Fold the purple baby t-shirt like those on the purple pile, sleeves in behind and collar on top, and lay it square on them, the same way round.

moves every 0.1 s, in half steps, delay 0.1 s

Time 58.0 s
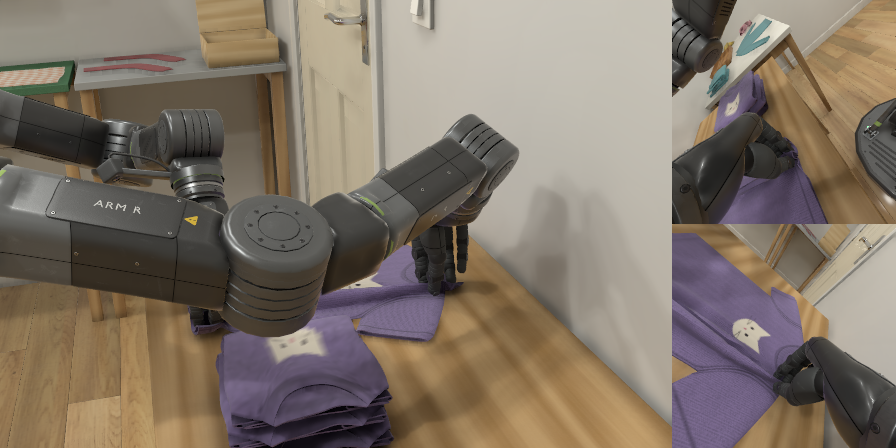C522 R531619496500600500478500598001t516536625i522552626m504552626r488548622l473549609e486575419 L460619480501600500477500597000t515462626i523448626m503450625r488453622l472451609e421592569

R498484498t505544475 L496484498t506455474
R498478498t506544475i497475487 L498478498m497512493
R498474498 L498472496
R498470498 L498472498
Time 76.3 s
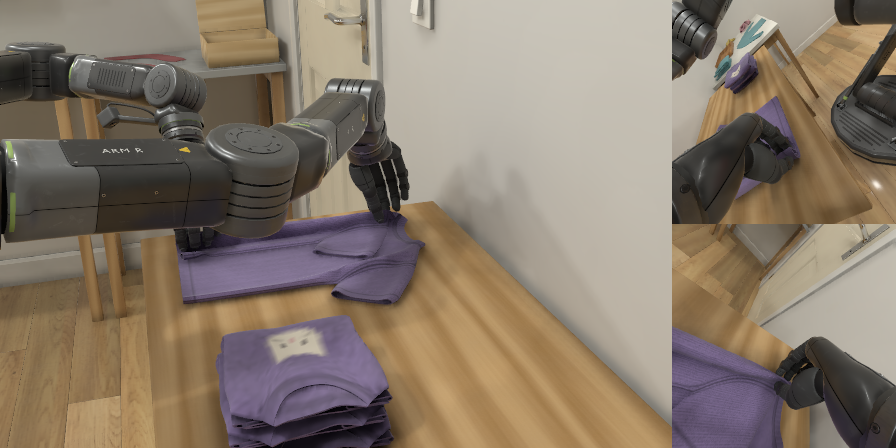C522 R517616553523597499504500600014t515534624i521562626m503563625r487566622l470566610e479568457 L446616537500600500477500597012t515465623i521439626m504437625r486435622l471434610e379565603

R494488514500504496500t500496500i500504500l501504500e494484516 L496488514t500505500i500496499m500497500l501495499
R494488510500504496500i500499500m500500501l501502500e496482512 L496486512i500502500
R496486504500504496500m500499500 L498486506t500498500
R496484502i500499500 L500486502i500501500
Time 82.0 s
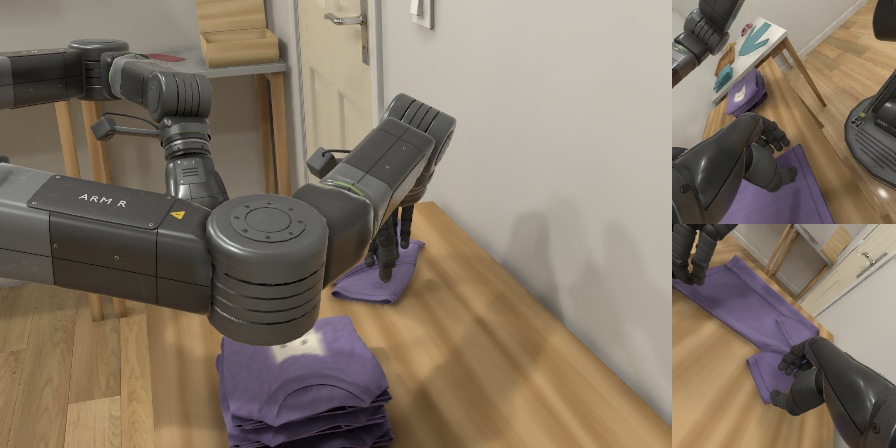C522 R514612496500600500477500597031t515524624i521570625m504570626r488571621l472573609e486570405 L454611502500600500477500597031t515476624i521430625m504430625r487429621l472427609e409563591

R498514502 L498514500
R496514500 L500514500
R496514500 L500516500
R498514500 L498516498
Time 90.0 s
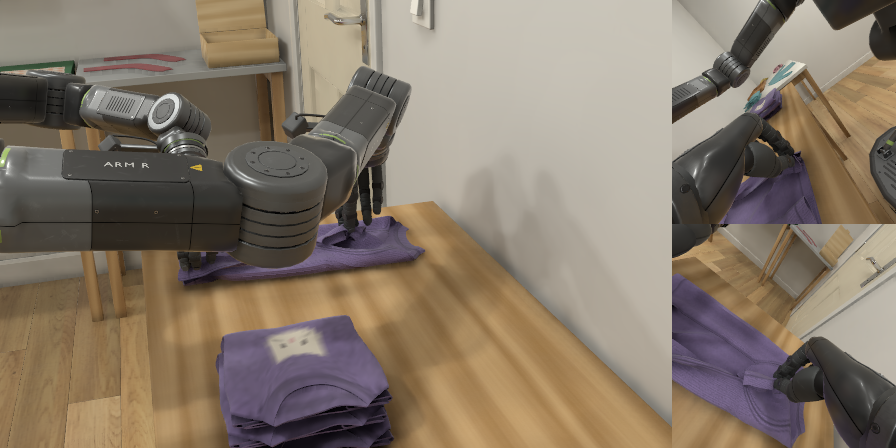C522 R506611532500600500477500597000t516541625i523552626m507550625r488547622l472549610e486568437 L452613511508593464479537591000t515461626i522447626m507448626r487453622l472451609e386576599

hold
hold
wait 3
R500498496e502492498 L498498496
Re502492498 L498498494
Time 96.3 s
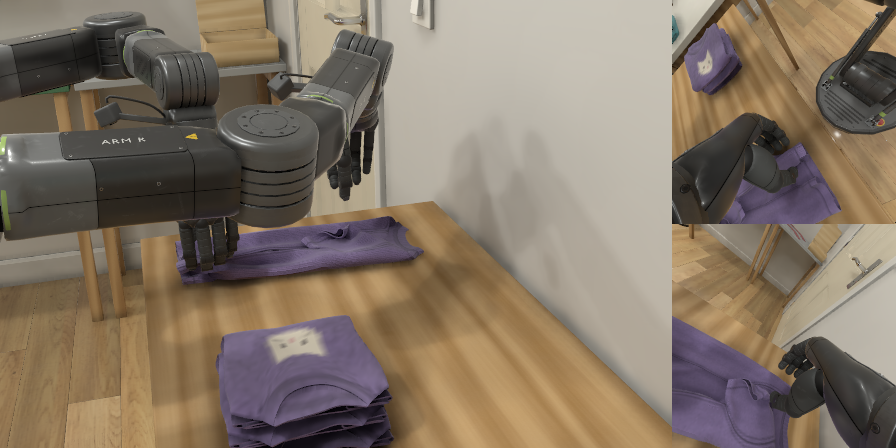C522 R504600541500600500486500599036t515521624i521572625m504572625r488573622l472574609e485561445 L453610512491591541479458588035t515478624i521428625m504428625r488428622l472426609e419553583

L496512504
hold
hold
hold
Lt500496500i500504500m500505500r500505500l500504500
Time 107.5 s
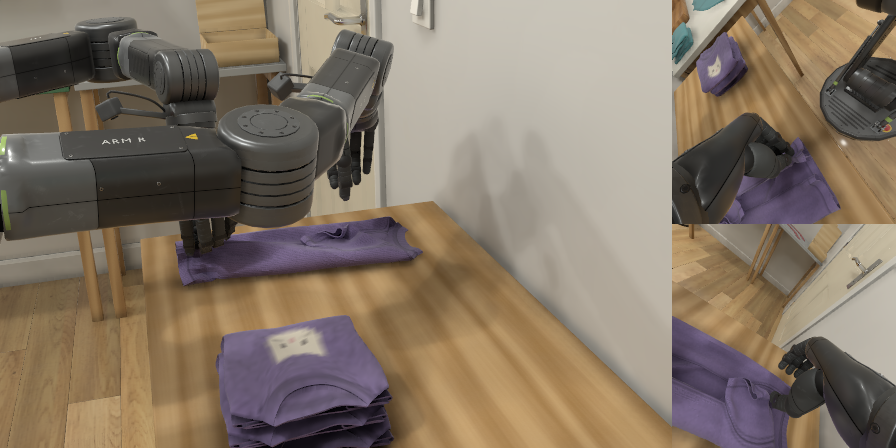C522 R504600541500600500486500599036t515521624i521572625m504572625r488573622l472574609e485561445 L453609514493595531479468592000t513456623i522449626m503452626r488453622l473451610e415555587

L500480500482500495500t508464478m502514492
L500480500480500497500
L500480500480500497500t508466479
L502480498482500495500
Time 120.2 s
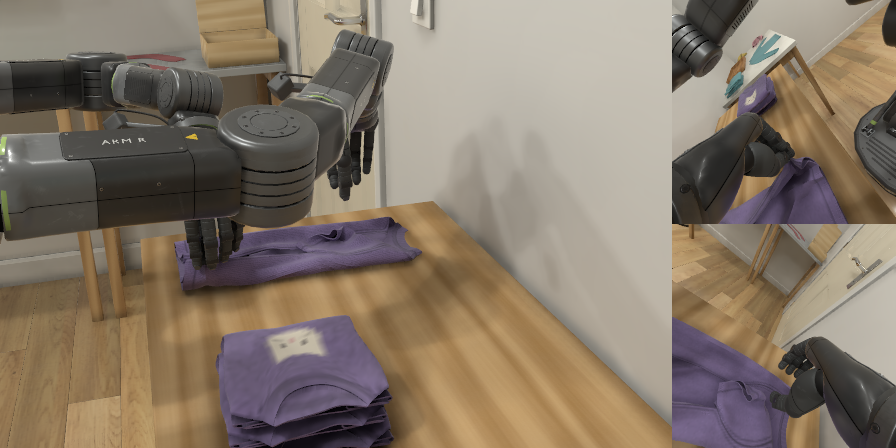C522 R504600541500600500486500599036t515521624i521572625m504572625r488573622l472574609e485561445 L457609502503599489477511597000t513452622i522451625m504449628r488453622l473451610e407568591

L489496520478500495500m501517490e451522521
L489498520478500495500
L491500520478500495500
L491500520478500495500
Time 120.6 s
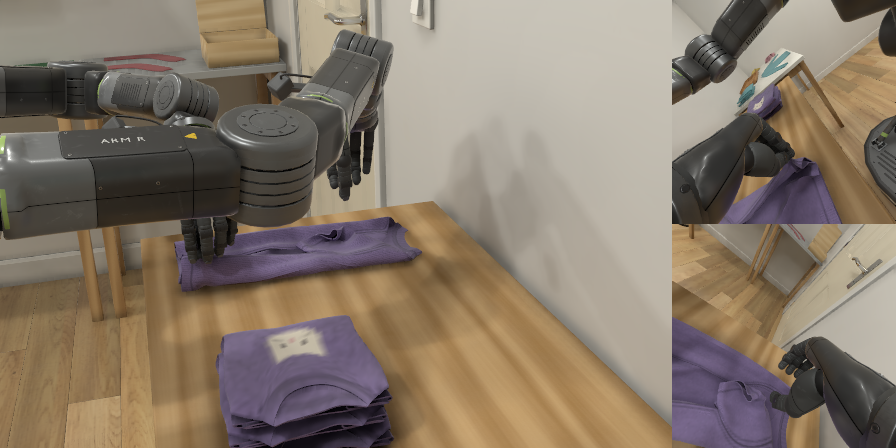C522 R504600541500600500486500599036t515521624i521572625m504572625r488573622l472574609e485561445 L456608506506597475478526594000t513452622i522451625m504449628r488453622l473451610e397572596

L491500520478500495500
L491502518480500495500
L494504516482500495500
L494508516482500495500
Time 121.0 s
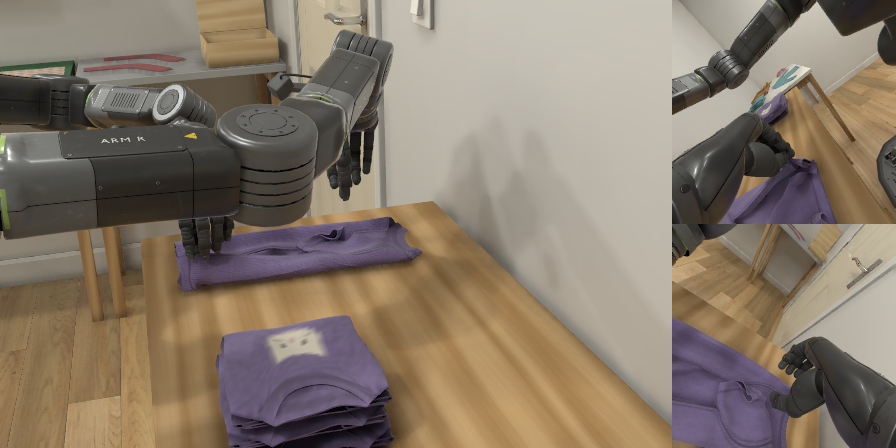C522 R504600541500600500486500599036t515521624i521572625m504572625r488573622l472574609e485561445 L454609509510591461479541589000t513452622i522451625m504448628r488453622l473451610e388577598

L494508516482500497500
L494510516484500498500
L494510514486500498500
L496510512488500498500
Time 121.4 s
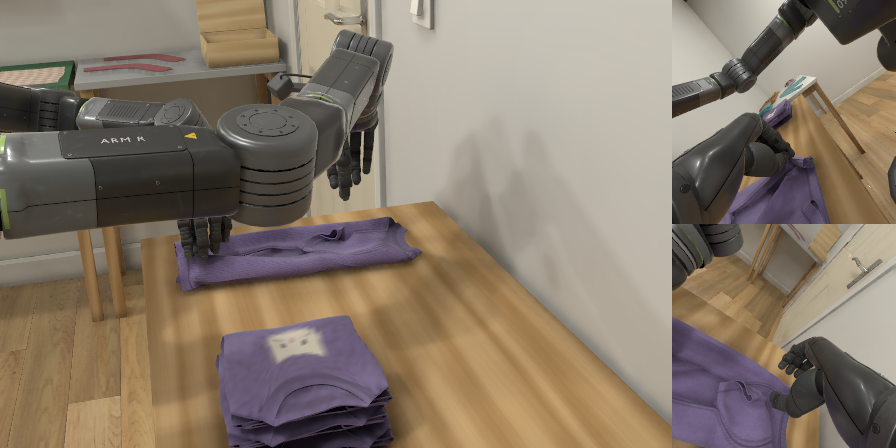C522 R504600541500600500486500599036t515521624i521572625m504572625r488573622l472574609e485561445 L453610513512586450481551584000t513452622i522451625m504448628r488453622l473451610e381582598

L496510512490500498500
L496510508492500498500
L496510508492500498500
L496510506492500498500
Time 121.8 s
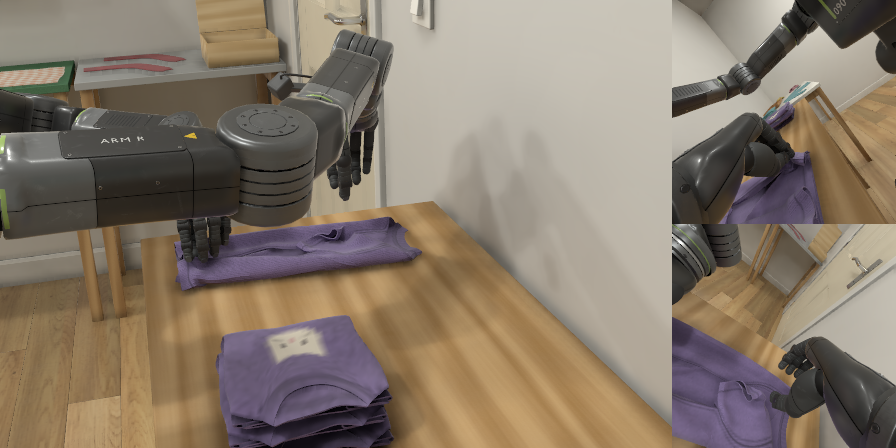C522 R504600541500600500486500599036t515521624i521572625m504572625r488573622l472574609e485561445 L452613515513582444481557580000t513452622i522451625m504448628r488453622l473451610e377586598

L496510506492500498500
L498508504
L498504502496500500500
hold
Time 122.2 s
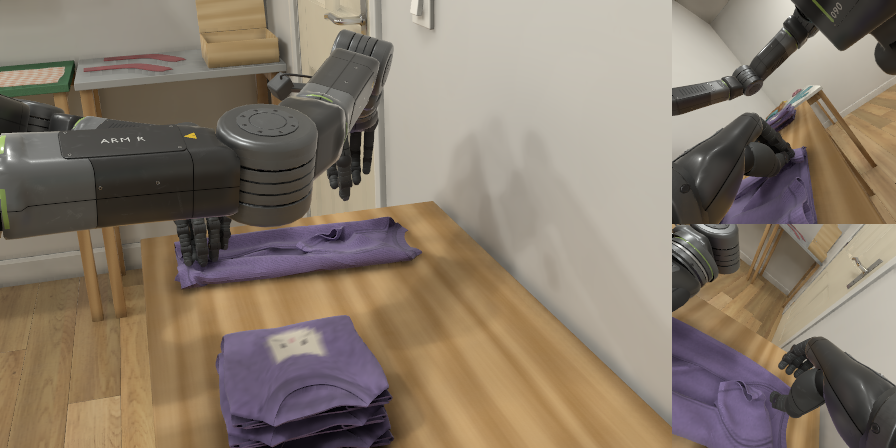C522 R504600541500600500486500599036t515521624i521572625m504572625r488573622l472574609e485561445 L452615516514579440482561577000t513452622i522451625m504448628r488453622l473451610e375588597

hold
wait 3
L500498496
hold
hold
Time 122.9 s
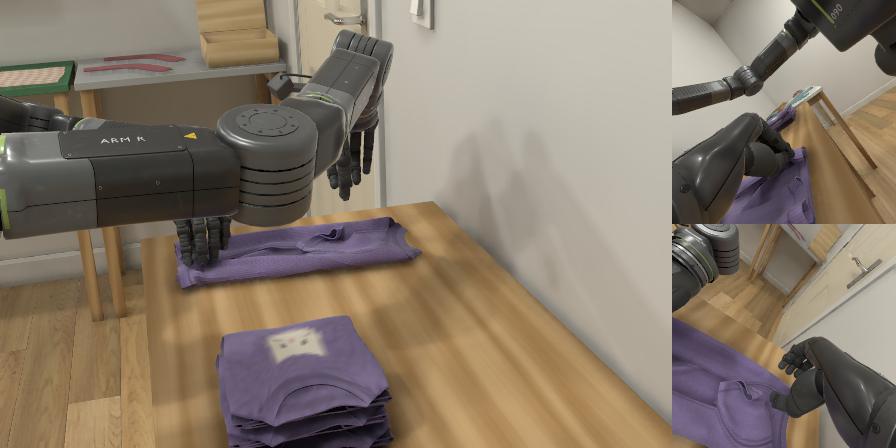C522 R504600541500600500486500599036t515521624i521572625m504572625r488573622l472574609e485561445 L452615516514579440482562576000t513452622i522451625m504448628r488453622l473451610e375589597

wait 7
L498496502m502517490
L496494506t506478488i497513494m501510493r499495500l499495500
L496492508504500500500t503502498i499497499m501494498r500490500l498485501e498484508
L496490508506500500500t502520503i499486501m501487498r499479502l499480501
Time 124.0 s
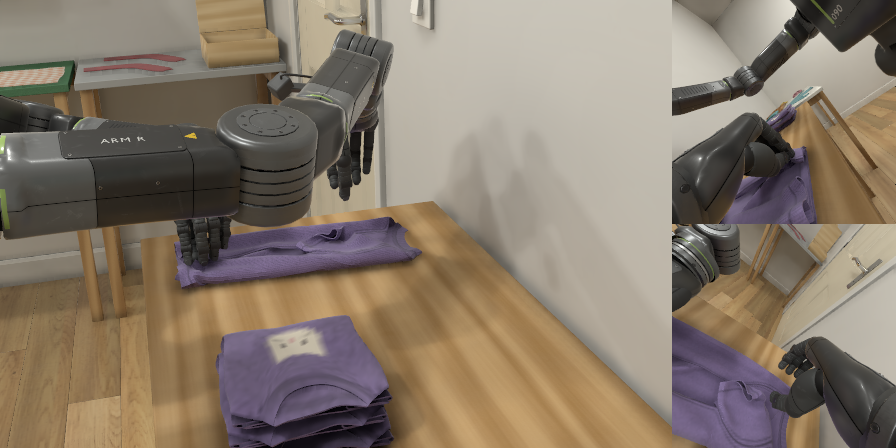C522 R504600541500600500486500599036t515521624i521572625m504572625r488573622l472574609e485561445 L452614517514579440482562577000t513452622i523452625m503448628r487453622l473450610e374588597

L496486510508500500500t502524503i498478502m501487498r500485500l500486500
L496486510508500502500t503526504i498480501m500490499r500490499l501493499
L496484508510500502500t501511501i498490500m500496500l501498499
L494484508512500502500t500502500i499498500
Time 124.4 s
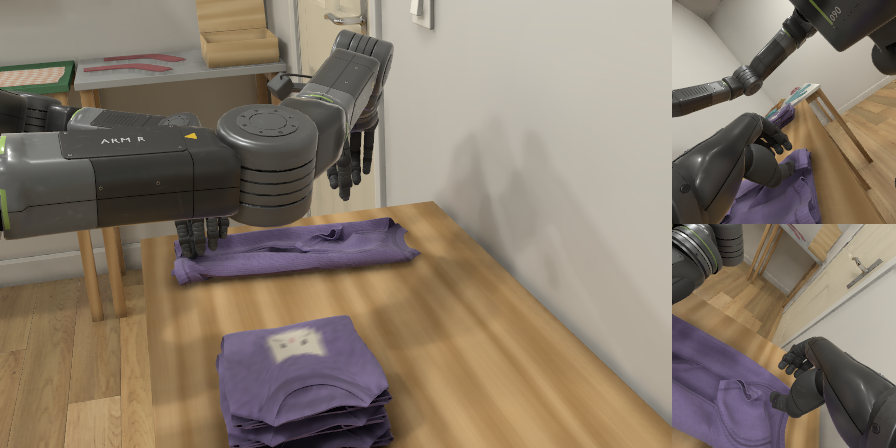C522 R504600541500600500486500599036t515521624i521572625m504572625r488573622l472574609e485561445 L451612519513581443482558579022t515472624i522436625m504434625r487435622l472432610e374584599

L494482508514500502500t500497500
L494480506516500504500t500497500
L494480504518500505500
L494480504518500505500
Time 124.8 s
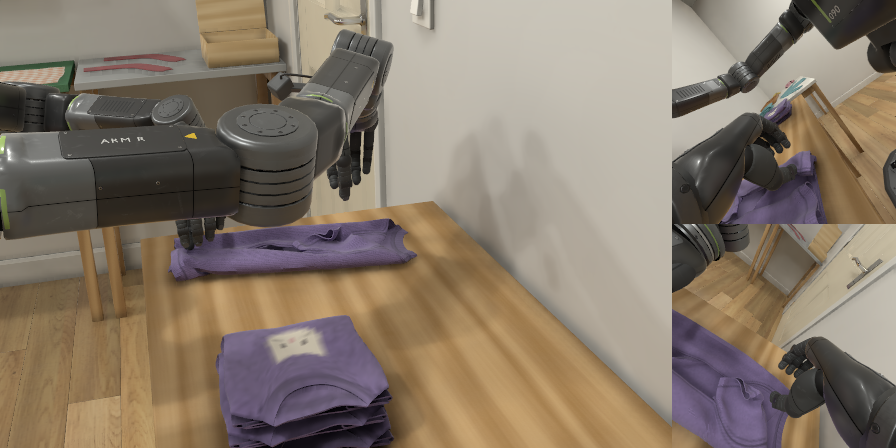C522 R504600541500600500486500599036t515521624i521572625m504572625r488573622l472574609e485561445 L450610521511587451481550584025t515473624i521433625m504433625r487434621l472431610e374580600

L494480506516500504500
L494480506516500502500
L494480504516500502500
L494480502514500502500
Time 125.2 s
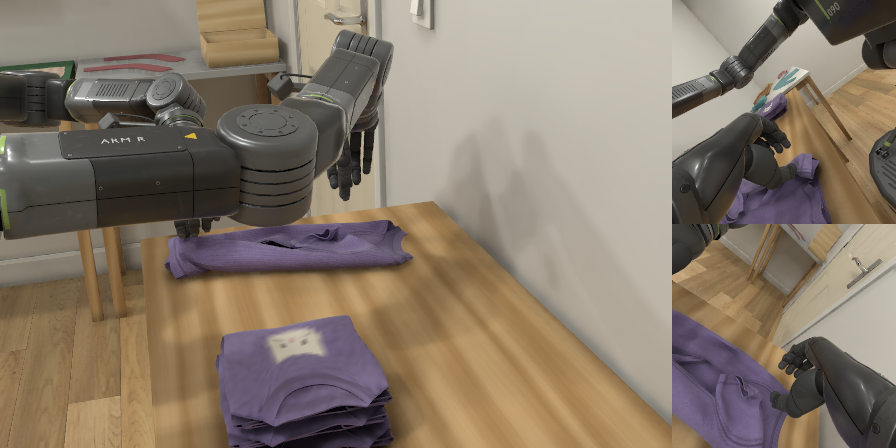C522 R504600541500600500486500599036t515521624i521572625m504572625r488573622l472574609e485561445 L449606523509592462479540589024t515473624i521434625m504433625r487434621l472431610e376575601

L494480500514500502500
L496482500512500502500
L496484500512500502500
L498486500510500502500
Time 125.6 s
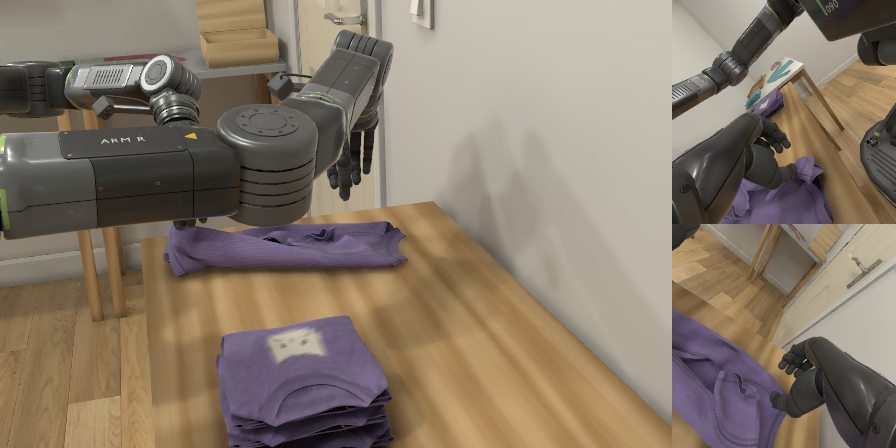C522 R504600541500600500486500599036t515521624i521572625m504572625r488573622l472574609e485561445 L448603524507595471479530593024t515473624i521434625m504433625r487434621l472431610e377572602

L498490500506500502500
hold
hold
hold
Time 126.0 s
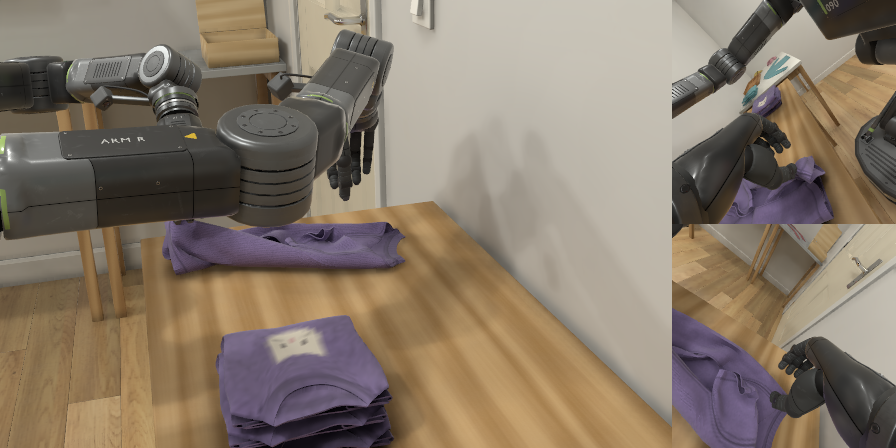C522 R504600541500600500486500599036t515521624i521572625m504572625r488573622l472574609e485561445 L448601525506597475478526594024t515473624i521434625m504433625r487434621l472431610e379570602

L500496492502500500500
L502494486504500500500
L505492480506500500500
L507492478506500502500
L507492478506500502500e528488495
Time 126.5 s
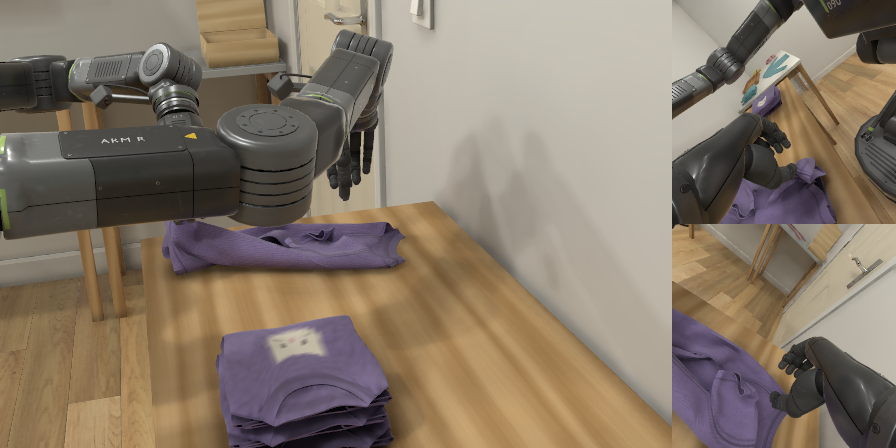C522 R504600541500600500486500599036t515521624i521572625m504572625r488573622l472574609e485561445 L448601523506597477478524595024t515473624i521434625m504433625r487434621l472431610e381570602

L507492478508500500500
L507492476508500500500
L507494474508500502500
L509494472508500502500
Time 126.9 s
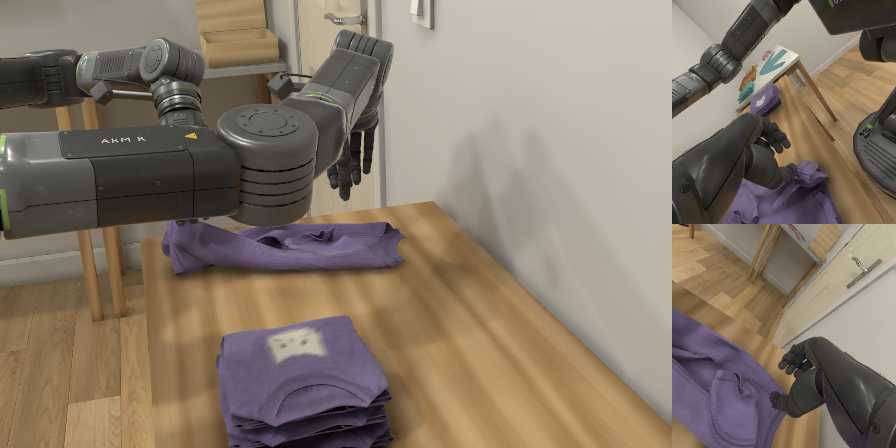C522 R504600541500600500486500599036t515521624i521572625m504572625r488573622l472574609e485561445 L450600519505598482478519596024t515473624i521434625m504433625r487434621l472431610e387568600

L509494472508500502500
L509494472508500502500
L507496472510500500500
L509496470510500500500
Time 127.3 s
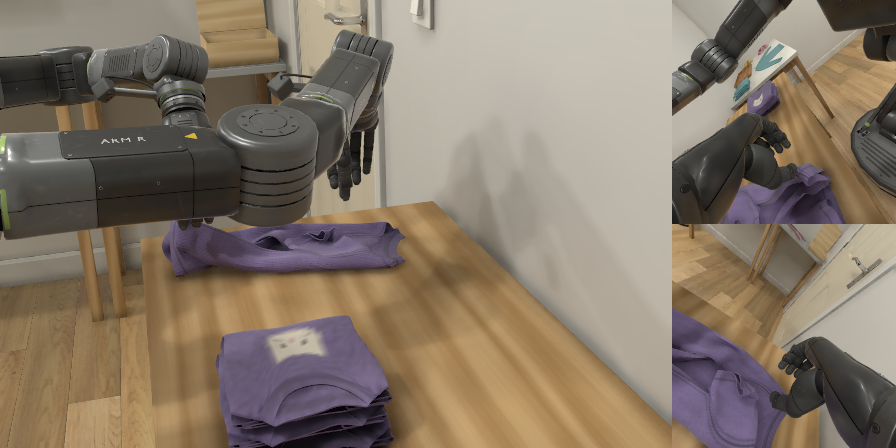C522 R504600541500600500486500599036t515521624i521572625m504572625r488573622l472574609e485561445 L452599514503599487477513597024t515473624i521434625m504433625r487434621l472431610e394566598

L509496468510500502500
L509498468510500502500
L509502470510500502500
L509502470510500500500
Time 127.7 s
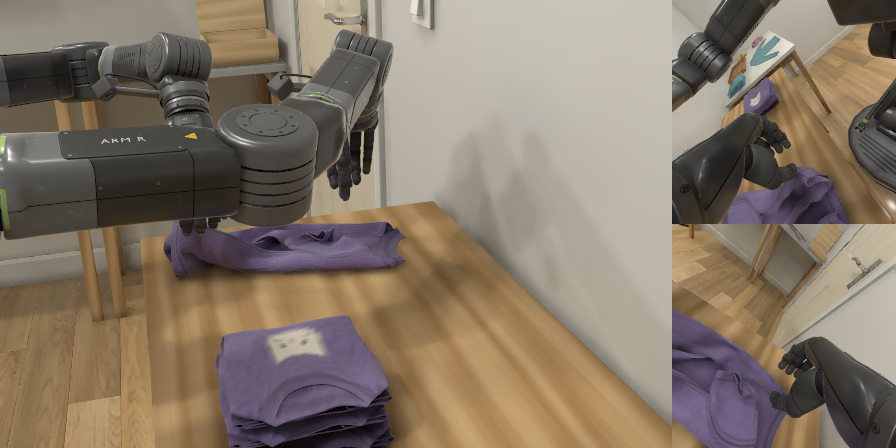C522 R504600541500600500486500599036t515521624i521572625m504572625r488573622l472574609e485561445 L454599509501600494477506597024t515473624i521434625m504433625r487434621l472431610e402564595

L509504470510500500500
L509504470510500502500e537486479
L509506470508500502500e537486477
L509506472508500502500
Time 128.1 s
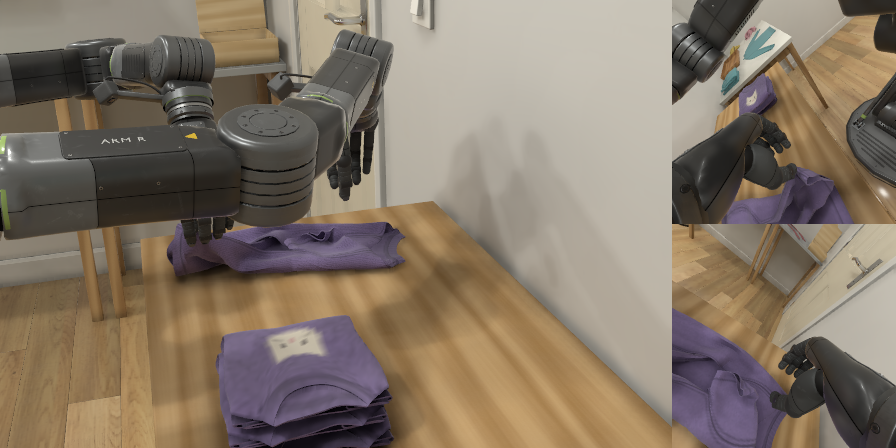C522 R504600541500600500486500599036t515521624i521572625m504572625r488573622l472574609e485561445 L456600503500600501477499597024t515473624i521434625m504433625r487434621l472431610e410562590

L507506474508500502500
L505506476508500502500
L505508476508500500500
L505510478506500500500
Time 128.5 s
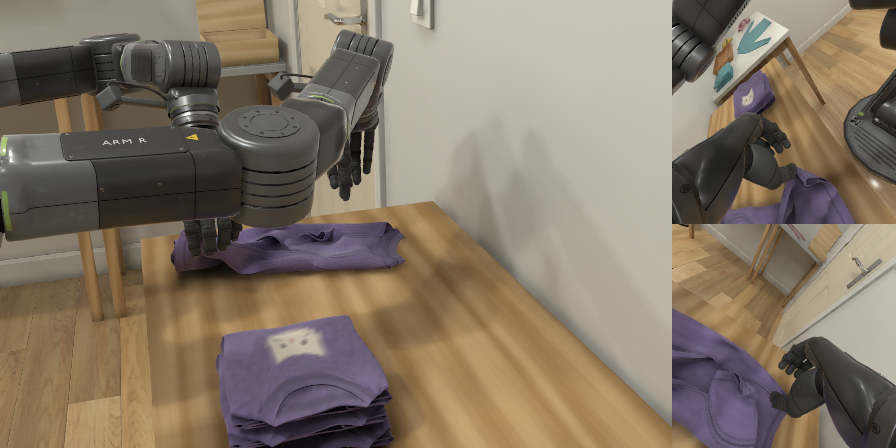C522 R504600541500600500486500599036t515521624i521572625m504572625r488573622l472574609e485561445 L458602499498600506477494597024t515473624i521434625m504433625r487434621l472431610e416560586

L505510480506500500500
L503512482506500500500
L502510484506500500500
L502510484504500502500
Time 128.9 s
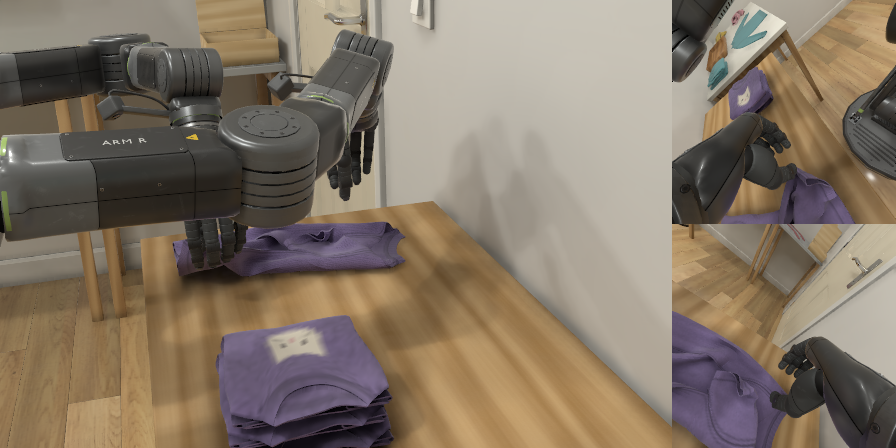C522 R504600541500600500486500599036t515521624i521572625m504572625r488573622l472574609e485561445 L459604495498599511478489597024t515473624i521434625m504433625r487434621l472431610e421560582

L502508486504500500500
hold
L498500496502500500500
hold
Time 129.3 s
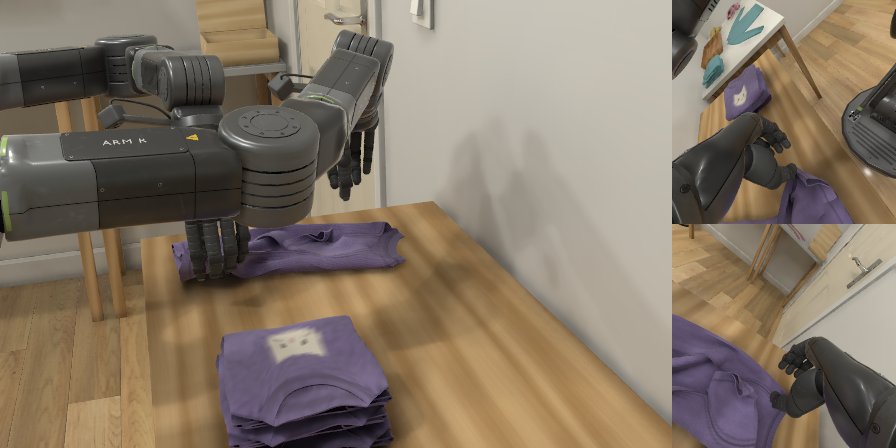C522 R504600541500600500486500599036t515521624i521572625m504572625r488573622l472574609e485561445 L459606493497599513478486597024t515473624i521434625m504433625r487434621l472431610e423560579

hold
L494500500498500500500
L488502500
L484502500496500498500
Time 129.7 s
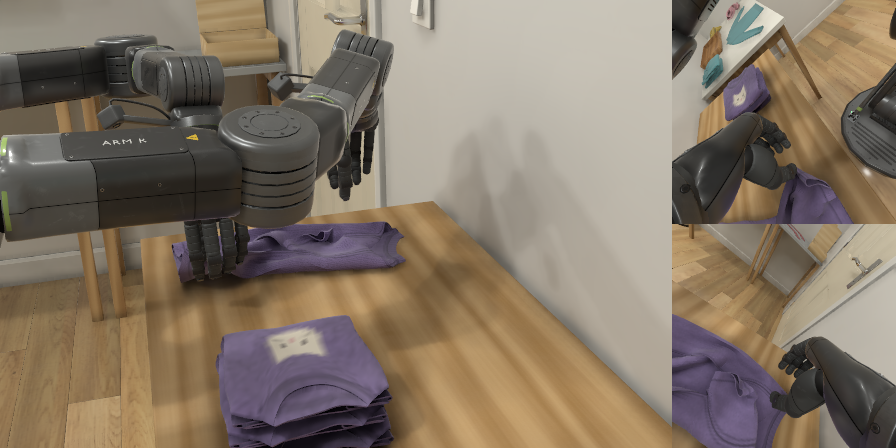C522 R504600541500600500486500599036t515521624i521572625m504572625r488573622l472574609e485561445 L459606493497599513478487597024t515473624i521434625m504433625r487434621l472431610e423560579

L482502499496500498500
L482502501496500498500
L482500501496500500500
L486500506494500500500
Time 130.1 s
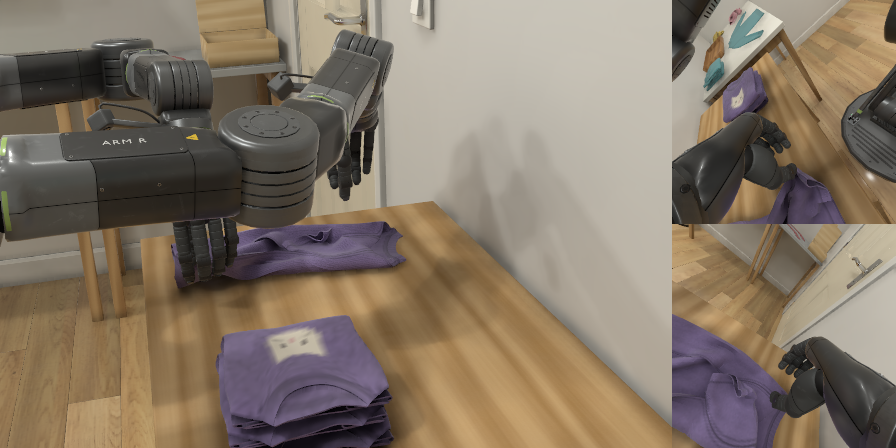C522 R504600541500600500486500599036t515521624i521572625m504572625r488573622l472574609e485561445 L456607493498599510477490597024t515473624i521434625m504433625r487434621l472431610e421562581

L486500510494500500500
L488498512494500498500
L488496512494500498500
L488496514494500498500
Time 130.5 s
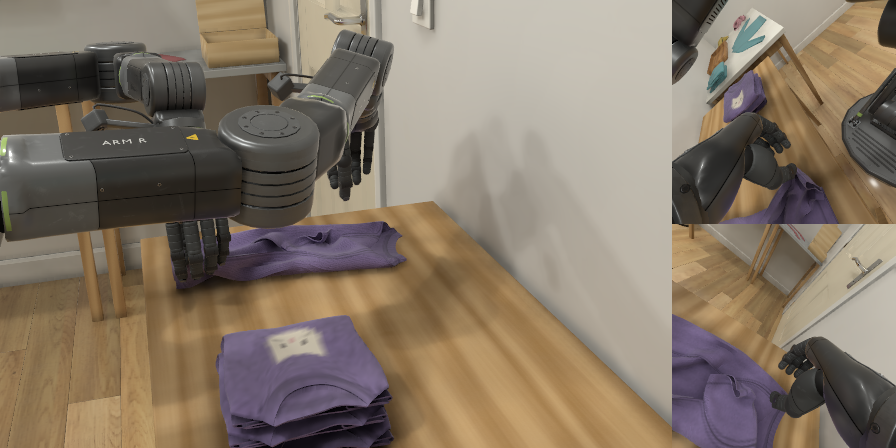C522 R504600541500600500486500599036t515521624i521572625m504572625r488573622l472574609e485561445 L453607495499600506477494597024t515473624i521434625m504433625r487434621l472431610e417563585

L488496514494500500500
L490496514494500500500
L490496512496500500500
L490496512496500498500
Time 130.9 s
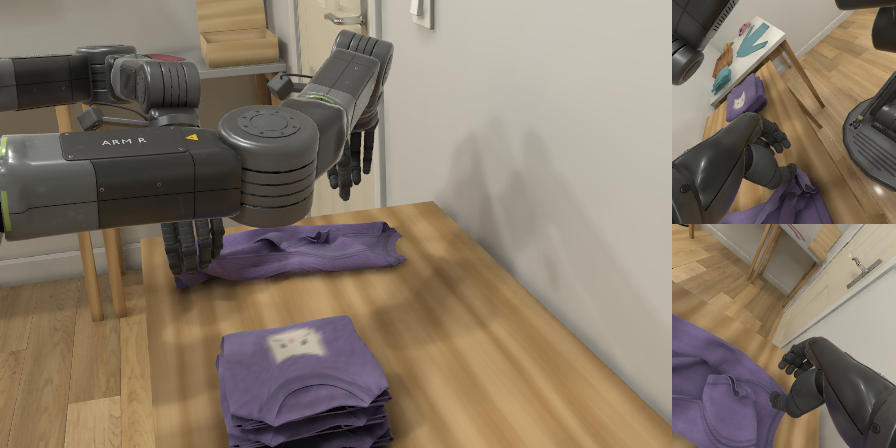C522 R504600541500600500486500599036t515521624i521572625m504572625r488573622l472574609e485561445 L451607498500600502477498597024t515473624i521434625m504433625r487434621l472431610e412565588

L490496508
L494496504498500500500
hold
hold
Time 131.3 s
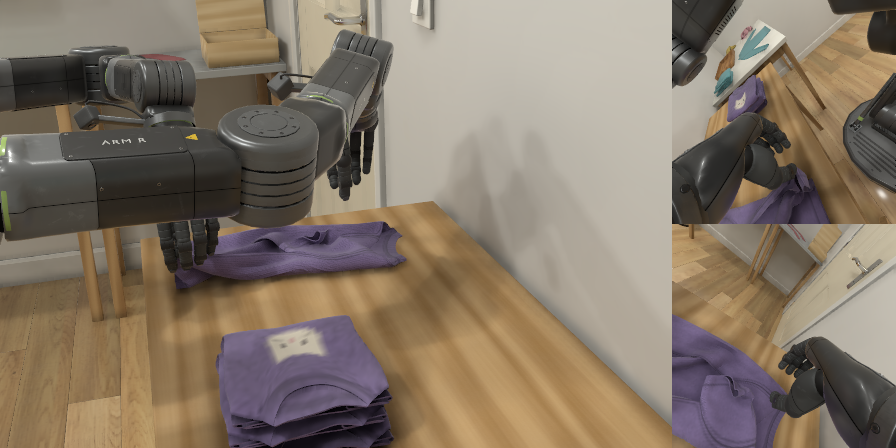C522 R504600541500600500486500599036t515521624i521572625m504572625r488573622l472574609e485561445 L450606499500600500477500597024t515473624i521434625m504433625r487434621l472431610e409565590

hold
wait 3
R492498484500502498500t500504500i500495500m500495500r500495500l500495500
R489500470500506498500
R485502460500508500500i500495500m500495500r500495500l500495500e511500450
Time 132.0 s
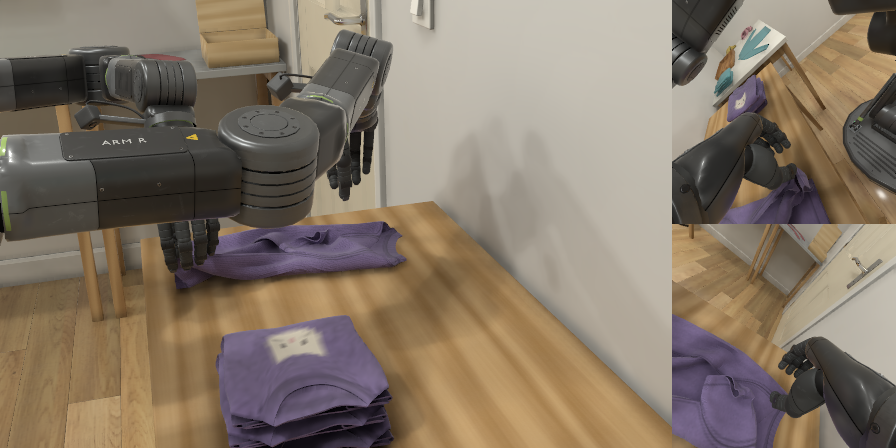C522 R503600541500600500486500599034t515522624i521571625m504571625r488572622l472573609e485561444 L450606499500600500477500597024t515473624i521434625m504433625r487434621l472431610e409565590

R483506457500508500500t500503500i500495500m500496500r500496500l500496500e510500446
R481508455500508500500t500503500i500497500
R483514457500508500500t500503500
R485518464500508502500t500499500
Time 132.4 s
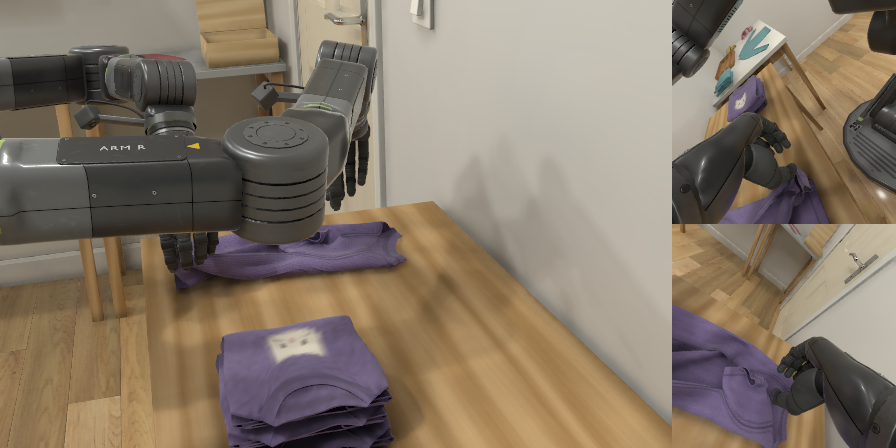C522 R500602532501600500492500600024t515526624i521565625m504565626r488566622l472567609e487561433 L450606499500600500477500597024t515473624i521434625m504433625r487434621l472431610e409565590

R487520468500510502500t500505499i500496499m500498499
R489522474500510500500t500501500i500499500m500500499
R491522480500508500500t500503500i500498500m500499500 L498498500
R490526486500506500500t501508498i500496499m500498499
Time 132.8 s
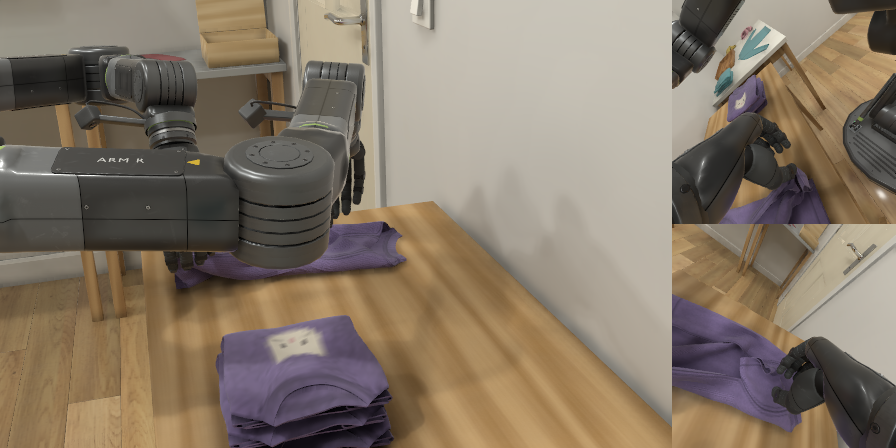C522 R498606526500600500499500600019t515529624i521562625m504563625r488565622l472567609e488564425 L450607499500600500477500597024t515473624i521434625m504433625r487434621l472431610e409565590

R492530488500506500500t500500501i500501500m500501500
R494532492
R496528496500504500500i500504501m500502501
R498518498
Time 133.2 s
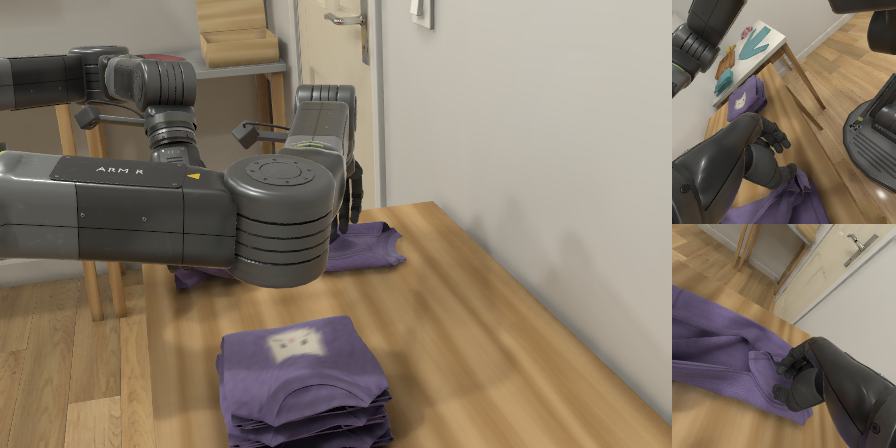C522 R497612524500600500502500600017t515531624i521562625m504564625r488565622l472567609e488567422 L450607499500600500477500597024t515473624i521434625m504433625r487434621l472431610e409565590

hold
hold
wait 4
R500498506t500495500i500505500m500505500r500505500l500505500
R500498512t500490500i500511500m500510500r500510500l500511500
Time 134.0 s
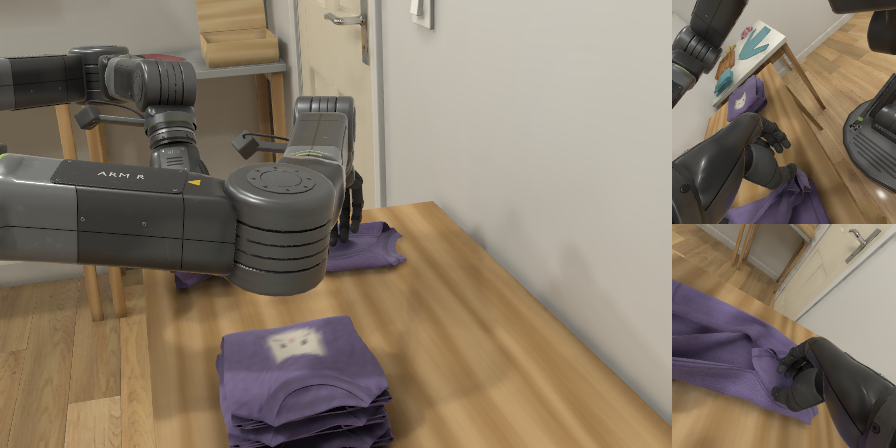C522 R497615523500600500504500600020t515529625i521564625m504565625r488565622l472567609e488568422 L450607499500600500477500597024t515473624i521434625m504433625r487434621l472431610e409565590

R500498516t500485500i500515500m500515500r500512500l501513500
R498498516t500482500i500517500m500517500r500513500l500517500
R498498516t500481500i500518500m500518500r500516500l500517498
R500498516r500515500
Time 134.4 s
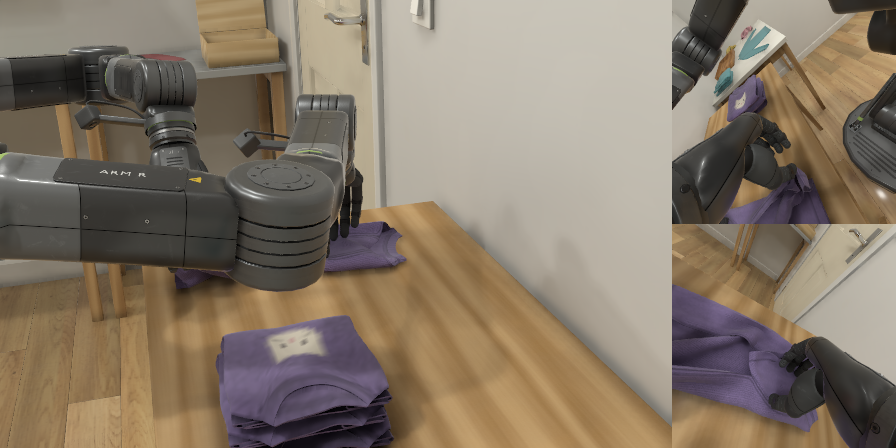C522 R497615526500600500504500600049t515515625i521579626m504579625r488577622l472581609e488568425 L450607499500600500477500597024t515473624i521434625m504433625r487434621l472431610e409565590

R500498516e499494518
R500498516
hold
hold
